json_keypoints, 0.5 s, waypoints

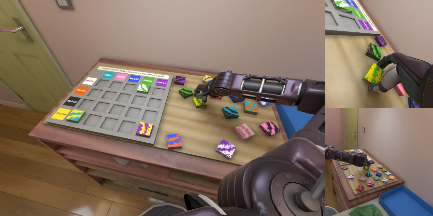R 410 -420 910, 0 0 -100, 94 -34 0, 48, tips 13 8 105, 20 69 105, 5 69 105, -8 34 55, -18 33 50. Base. Head -31 50. Camera 116 -43 1383, 56 -33 -76, -52 -86 0
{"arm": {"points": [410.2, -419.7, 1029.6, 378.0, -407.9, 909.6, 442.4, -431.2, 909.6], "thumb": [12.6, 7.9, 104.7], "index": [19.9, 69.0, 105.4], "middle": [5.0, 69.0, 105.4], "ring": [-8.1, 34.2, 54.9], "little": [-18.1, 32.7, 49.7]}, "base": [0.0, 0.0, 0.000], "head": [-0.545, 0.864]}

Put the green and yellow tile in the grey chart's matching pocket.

{"arm": {"points": [410.1, -417.3, 1054.8, 385.5, -408.4, 934.8, 434.3, -425.7, 934.7], "thumb": [13.6, 27.8, 101.6], "index": [18.8, 57.8, 104.1], "middle": [5.1, 57.8, 103.1], "ring": [-8.1, 34.2, 50.8], "little": [-16.6, 32.7, 46.1]}}
